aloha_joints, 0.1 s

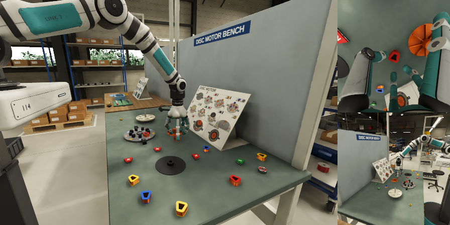R joints -26 62 75 0 43 22, 631 280 54, 0 0 -100, 100 8 0, 50, tips 0 -33 147, 109 -35 133, 19 26 146, -20 27 147, -109 -35 133. Torso joints 840. Base. Camera 441 -465 389, 18 94 -28, 98 -19 -1
[-0.456, 1.086, 1.311, -0.003, 0.744, 0.379, 0.32, 0.000, -0.033, 0.147, 0.109, -0.035, 0.133, 0.019, 0.026, 0.146, -0.020, 0.027, 0.147, -0.109, -0.035, 0.133, 0.840, 0.000, 0.000, 0.000]

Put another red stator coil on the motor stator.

[-0.455, 1.067, 1.325, 0.004, 0.744, 0.774, 0.31, 0.000, -0.033, 0.147, 0.112, -0.036, 0.129, 0.019, 0.026, 0.146, -0.020, 0.026, 0.146, -0.112, -0.036, 0.129, 0.840, 0.000, 0.000, 0.000]
